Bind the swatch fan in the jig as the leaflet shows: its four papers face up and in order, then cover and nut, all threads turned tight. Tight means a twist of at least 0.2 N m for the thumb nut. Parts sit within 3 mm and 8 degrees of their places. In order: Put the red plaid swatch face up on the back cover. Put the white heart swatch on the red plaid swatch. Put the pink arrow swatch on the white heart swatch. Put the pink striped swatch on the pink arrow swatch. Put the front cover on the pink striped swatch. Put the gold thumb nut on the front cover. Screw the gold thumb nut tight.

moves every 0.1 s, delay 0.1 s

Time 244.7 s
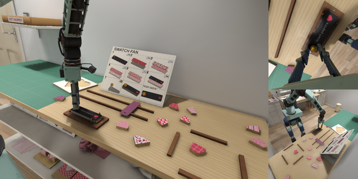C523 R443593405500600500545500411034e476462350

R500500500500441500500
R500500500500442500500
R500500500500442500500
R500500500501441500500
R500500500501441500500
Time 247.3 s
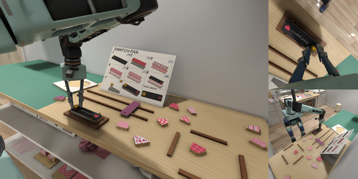C523 R443593405500600500411499454025e502490348

R500501500500532500500
R500501500500551500500
R500502500500558500500e496492501
R500502500500559500500
R500502500500558500500
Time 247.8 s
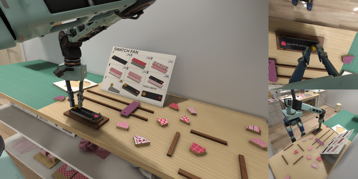C523 R443593405500600500402500519024e501487348

R500502500499559500500
R500502500499559501500e494492501
R500503500500559500500
R500502500500559500500
R500502500500559500500e492490501
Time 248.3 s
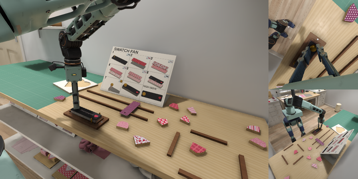C523 R443593405500600500484500599024e496479349

R500503500500559500500
R500503501500558500500
R500503501499559500500
R500503501500559500500
R500503500500559500500
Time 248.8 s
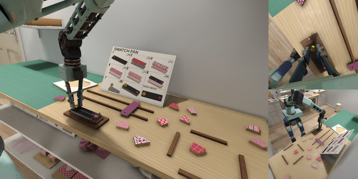C523 R443593405500600500582500557024e490473350

R500503501500559500500
R500503501500559500500
R500503501500559500500
R500503501500559500500
R500503501499559500500
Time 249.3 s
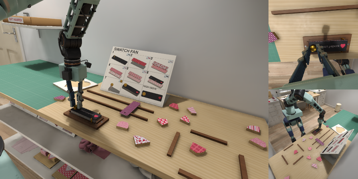C523 R443593405500600500592500461024e483466350

R500503501499558500500
R500503501500559500500
R500503501500559499500
R500503501499559499500
R500503501500559500500
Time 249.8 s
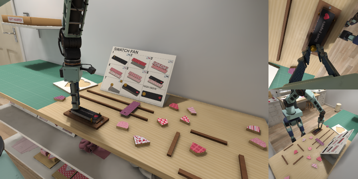C523 R443593405500600500494500400025e470459351

R500503501500558500500
R500503501500559500500
R500503501500550500500
R500503501500527500500
hold
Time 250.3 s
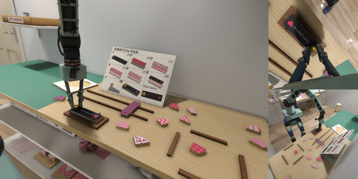C523 R443593405500600500413500451024e460455351

hold
R500500500500500500500
hold
hold
hold
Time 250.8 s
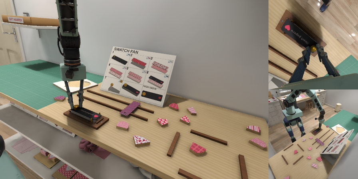C523 R443593405500600500411500454025e459455351

R500501501500500500510
hold
hold
hold
hold
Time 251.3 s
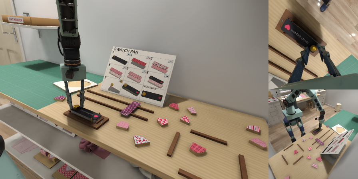C523 R443593405500600500411500454035e459455351

R500499500500485500500
R500499500500462500500
R501500500500449500500
R501500500500446500500
R500500500500445500500
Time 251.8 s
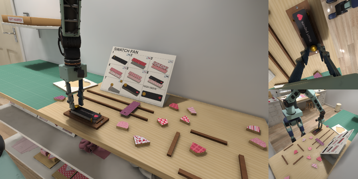C523 R443593405500600500461500408035e467458351

R499500500500446500500
R499501500500445500500
R500500500501445500500
R500500499501445500500
R500500499500445500500
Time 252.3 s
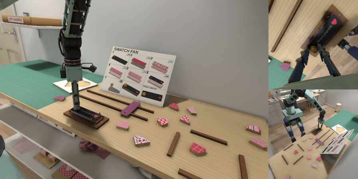C523 R443593405500600500560500420035e478463350

R500501500500446500500
R500500501500445500500
R500500500500446500500
R500500500501445500500
R500500500501446500500
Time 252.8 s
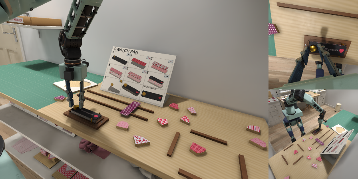C523 R443593405500600500599500511035e487470350

R500500499500445500500
R500501500500446500500
R500500500501446500500
R500500500500446500500
R500500500500445499500
